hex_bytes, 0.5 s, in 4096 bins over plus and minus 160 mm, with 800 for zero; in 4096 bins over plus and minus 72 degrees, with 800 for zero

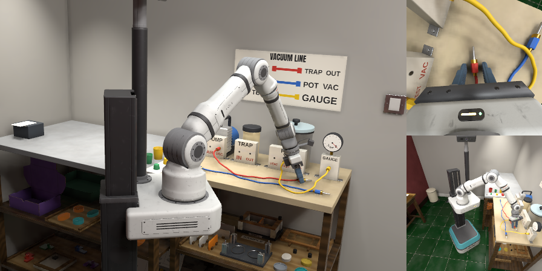R 448 621 1718, 37 93 -2, -2 -1 -100, 36. Base. Camera 636, 1 25 97, 100 -4 0

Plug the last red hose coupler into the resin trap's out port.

8027F9807800800800FFF800800800
